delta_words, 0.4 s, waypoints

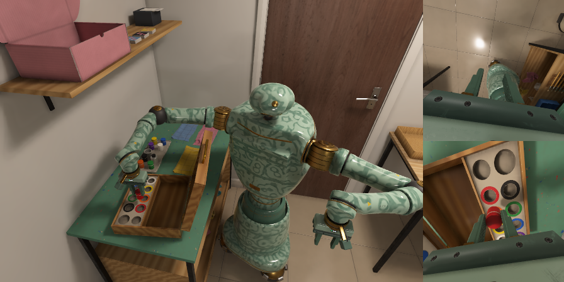R -348 837 740, 0 100 2, -99 0 13, 31. L 375 803 468, 0 100 0, -96 0 28, 41. Base. Camera 1750, -1 60 80, 100 2 0

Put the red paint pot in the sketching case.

R down 26 near 26 tipaway 0 close 31 L right 0
